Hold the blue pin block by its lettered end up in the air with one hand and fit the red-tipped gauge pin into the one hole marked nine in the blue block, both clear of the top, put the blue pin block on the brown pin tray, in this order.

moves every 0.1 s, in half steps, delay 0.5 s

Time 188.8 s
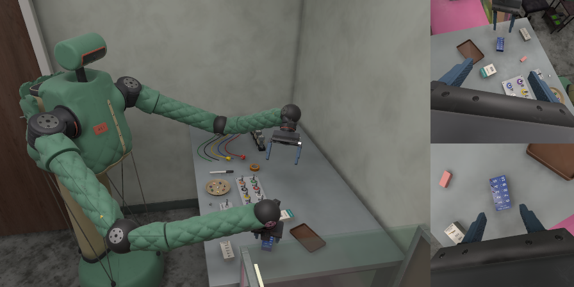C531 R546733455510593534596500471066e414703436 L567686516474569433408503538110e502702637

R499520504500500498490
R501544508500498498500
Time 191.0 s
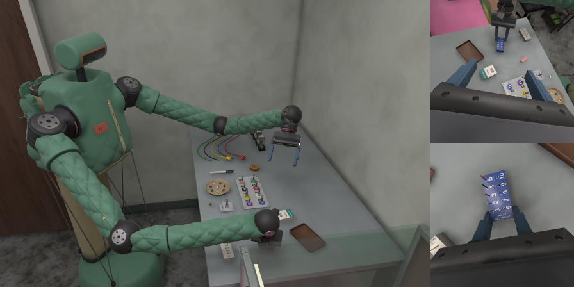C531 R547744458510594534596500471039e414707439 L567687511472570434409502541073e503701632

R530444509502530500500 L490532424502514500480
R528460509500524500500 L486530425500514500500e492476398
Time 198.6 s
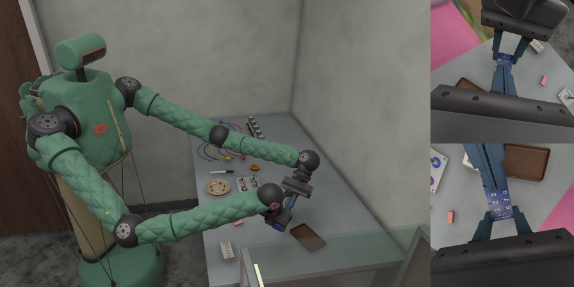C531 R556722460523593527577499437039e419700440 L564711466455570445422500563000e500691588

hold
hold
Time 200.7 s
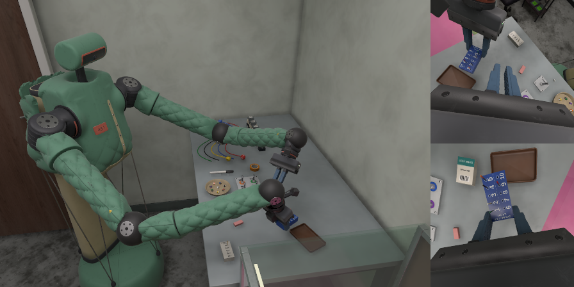C531 R562722463530593520556500417039e422701444 L554696492456571445422501563010e502700614

R521500513500536500500 L476486547
R520502511500538500500 L485490529
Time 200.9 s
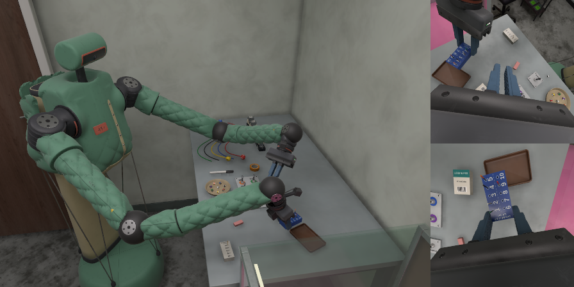C531 R566722465533593514540500408039e424701446 L550694501456571445422501563010e501703622

R522502510500538498500 L492494514
R520502511500538498500
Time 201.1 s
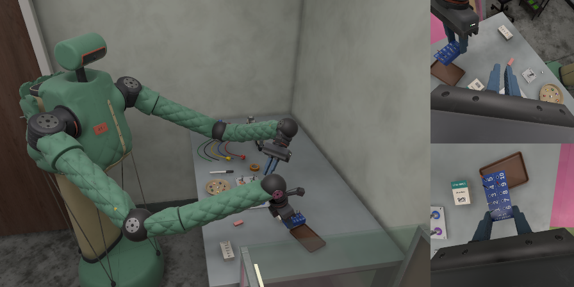C531 R568723465534593510529500404039e425701449 L548692508456571445422501563010e500705629

R518502509500538500500
R519502513500538500500
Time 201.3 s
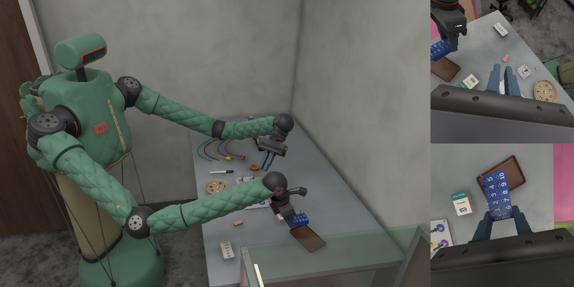C531 R570723467535593505516500401039e428701452 L546691513456571445422501563010e500706634

R518504511500536498500e535468534
R516506511500536498500e535458526
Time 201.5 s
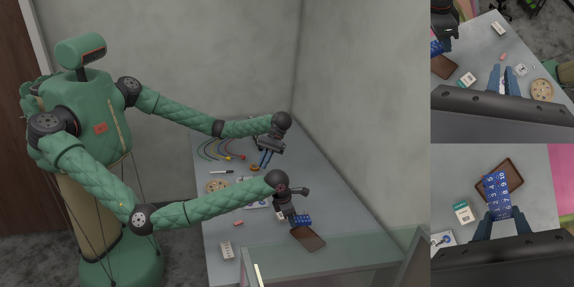C531 R574724468536593499497500400039e430700455 L545691515456571445422501563010e500707636

R516504507500538498500e536454530
R516508507500538500500e539460546
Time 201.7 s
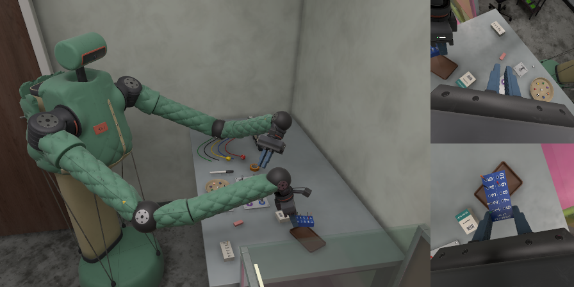C531 R576725470535593494482500402039e432699458 L545691515456571445422500563010e499707636

R514510510502538500500e539460550
R512514510500536500500e538462554
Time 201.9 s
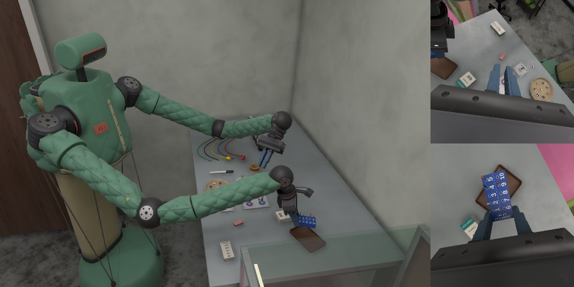C531 R578726471534593490472500404039e435697461 L545691515456571445422500563010e500707636

R512512508500538498500e540456554
R508516509500538498500e539458558
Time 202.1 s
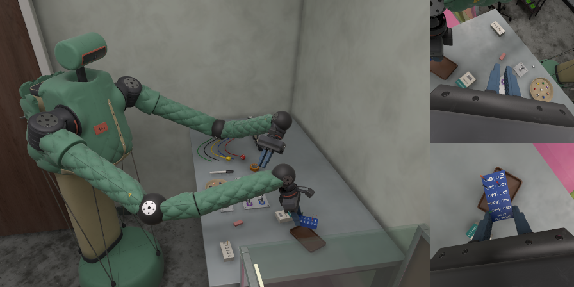C531 R580727472533593485458500409039e437693462 L545691515456571445422500563010e500707636

R505516503500536500500
R503524506502528500500
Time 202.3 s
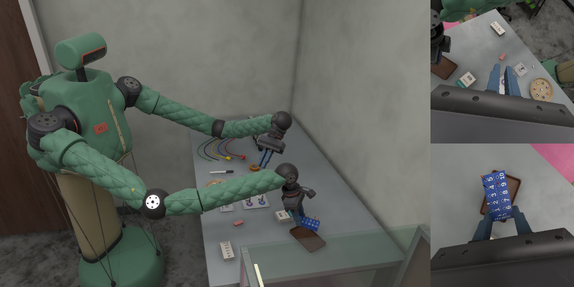C531 R582729473530593481445500416039e440690465 L545691515456571445422500563010e500707635

R501530504500514500500
R498524502500504500500
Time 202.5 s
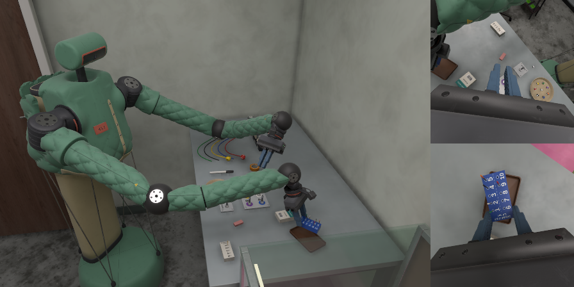C531 R584731474527593476434500425039e443686468 L545691515456571445422500563010e500707635

R496508501
hold
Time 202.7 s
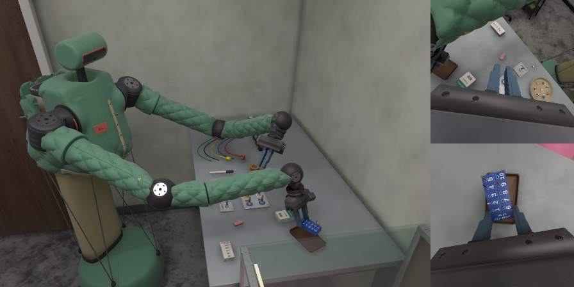C531 R585733474523593473424500435039e446683472 L545691515456571445422500563010e500707635

hold
hold
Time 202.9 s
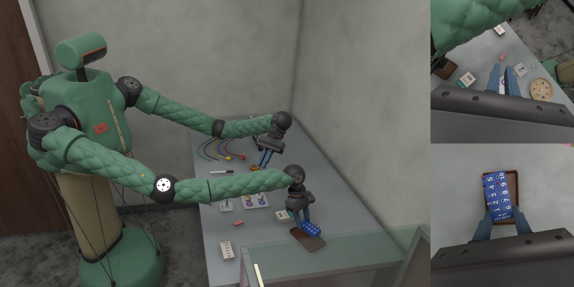C531 R586737475521593471420500440039e447683476 L545691515456571445422500563010e500707635

hold
hold
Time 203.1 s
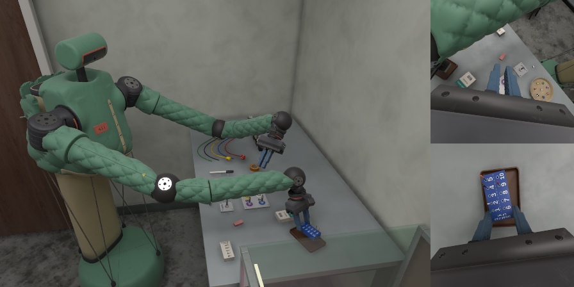C531 R586739475521594472419500441039e447684477 L545691515456571445422500563010e500707635

L497498496
hold
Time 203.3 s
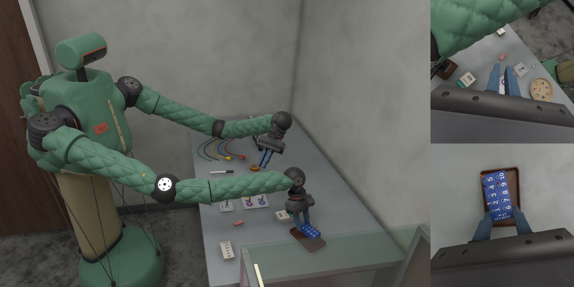C531 R586739475521594472419500441039e447684476 L545691515456571445422500563010e500707635

L495496497
hold
hold
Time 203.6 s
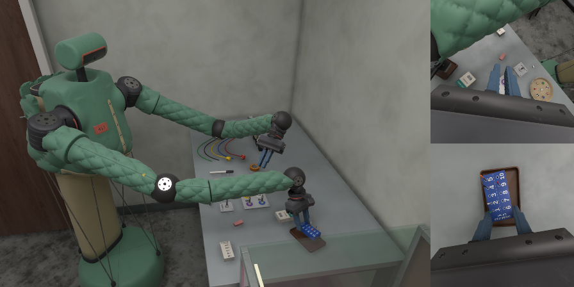C531 R586739475521594472419500441039e447684477 L545691515456571445422500563010e500707635

R496504503
R495514505
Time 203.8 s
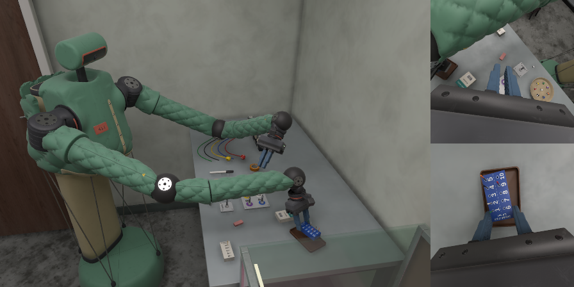C531 R586739475521594472419500441039e447684476 L545691515456571445422500563010e500707635

R495520505498498500500
R494520503
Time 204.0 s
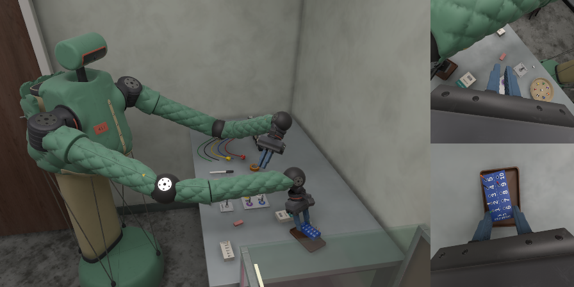C531 R586739475521594472419500441039e447684476 L545691515456571445422500563010e500707635

R494520501
R494518499
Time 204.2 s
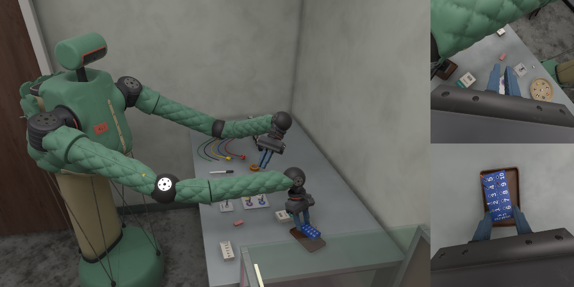C531 R586740475521594472419500441039e447684477 L545691515456571445422500563010e500707635

R494510499
R494502499
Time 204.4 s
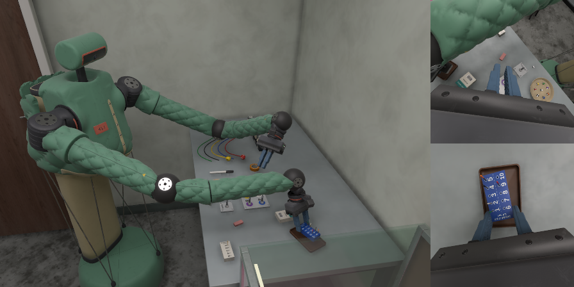C531 R586742476521593471420499440039e447685478 L545691515456571445422500563010e500707635

hold
hold
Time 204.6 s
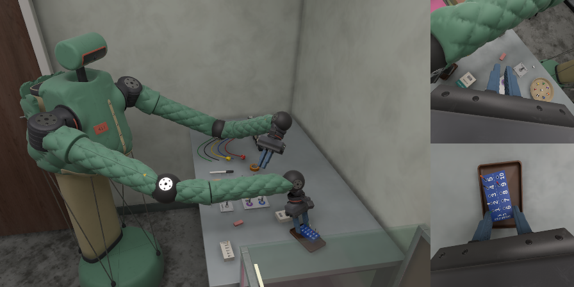C531 R586745476521593471420499440039e447686479 L545691515456571445422500563010e500707635

R496498501
hold
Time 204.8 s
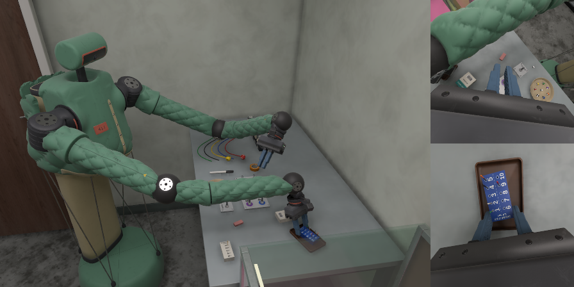C531 R586747476521593471420499440039e447686479 L545691515456571445422500563010e500707635

hold
hold
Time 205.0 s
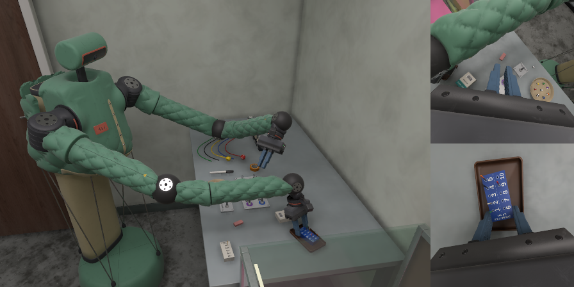C531 R586747476521593471420499440039e447687479 L545691515456571445422500563010e500707635

R494498499500500500510
hold
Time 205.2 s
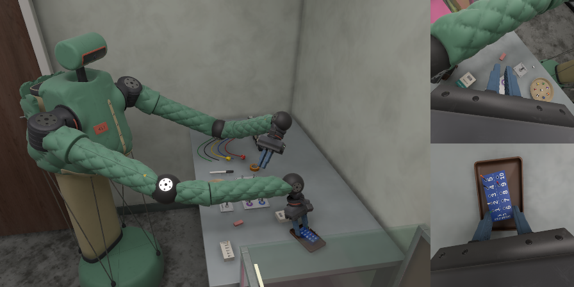C531 R586747476521593471420499440039e447686479 L545691515456571445422500563010e500707635

hold
hold
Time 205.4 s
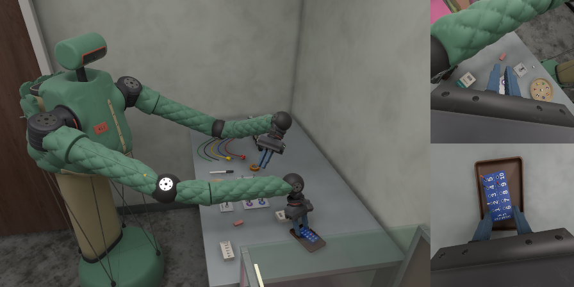C531 R586747476521593471420499440039e447686479 L545691515456571445422500563010e500707635

R494486501
R492470503
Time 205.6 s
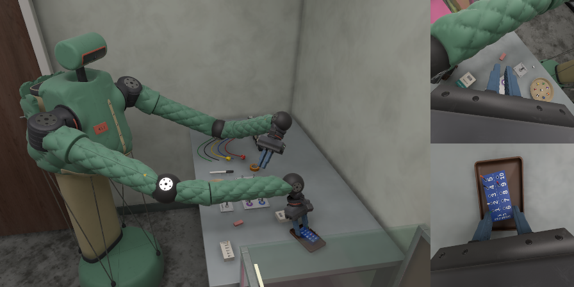C531 R586747476521593471420500440039e447686479 L545691515456571445422500563010e500707635

R491448508
R490426510
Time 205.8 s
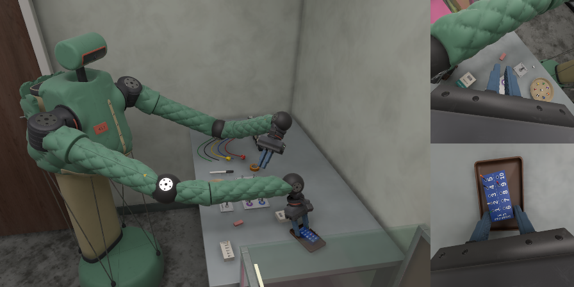C531 R586748476521593471420499440049e447687479 L545691515456571445422500563010e500707635

R490408510500500500520
R489406506
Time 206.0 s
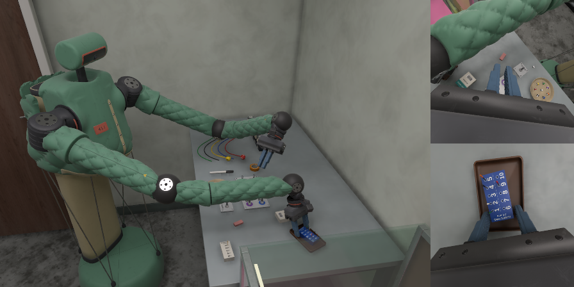C531 R586747476521593471420499440049e447686479 L545691515456571445422500563010e500707635

R493414505
R495436505502500500500
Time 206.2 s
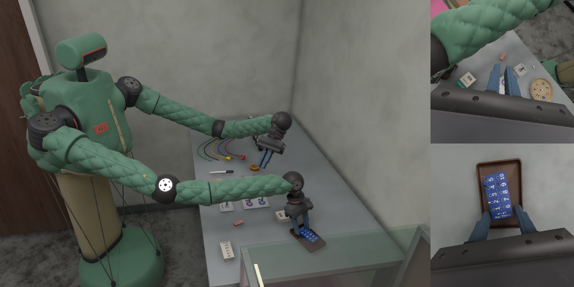C531 R586742477521593471420499440049e447685477 L545691515456571445422500563010e500707635

R496456503
R496482499
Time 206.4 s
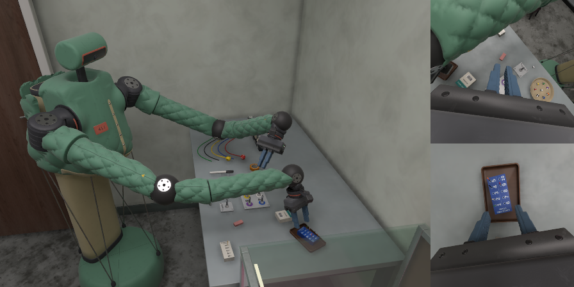C531 R585732478521593470420499440051e446683474 L545691515456571445422500563010e500707635

hold
hold
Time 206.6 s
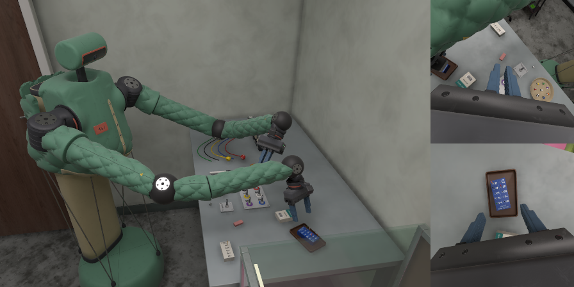C531 R584723478521593471420499440069e447679472 L545691515456571445422500563010e500707635

hold
hold
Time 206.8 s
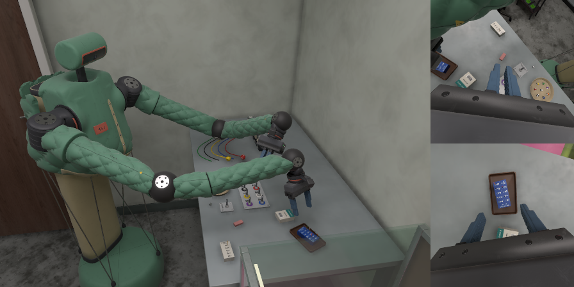C531 R584718479521593471420500440069e447677471 L545691515456571445422500563010e500707635

R494494499
hold
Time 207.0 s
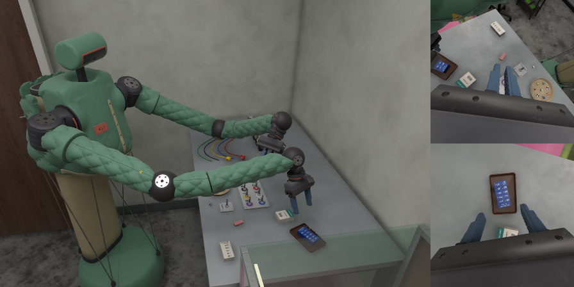C531 R584718479521593471420500440069e447677471 L545691515456571445422500563010e500707635

hold
R496496501
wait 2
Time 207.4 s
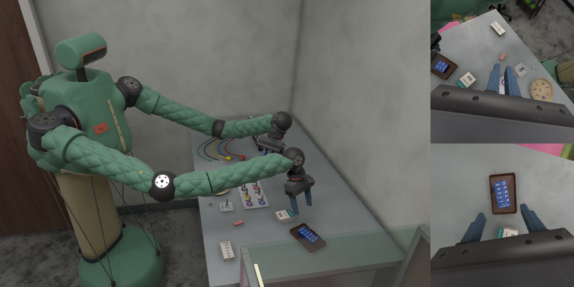C531 R584718479521593471420500440069e447677471 L545691515456571445422500563010e500707635

hold
hold
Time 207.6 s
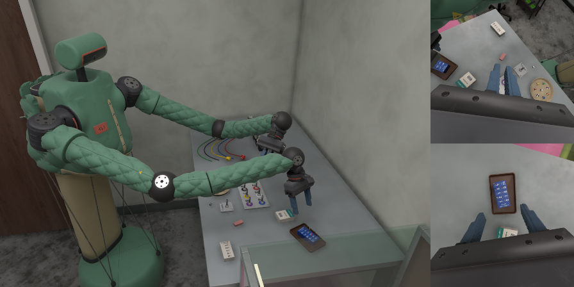C531 R584718479521593471420500440069e447677470 L545691515456571445422500563010e500707635

hold
hold
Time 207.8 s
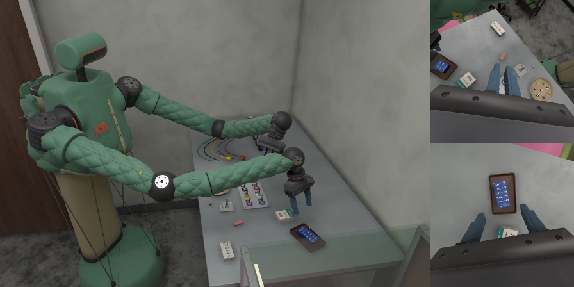C531 R584718479521593471420500440069e447677470 L545691515456571445422500563010e500707635

hold
hold
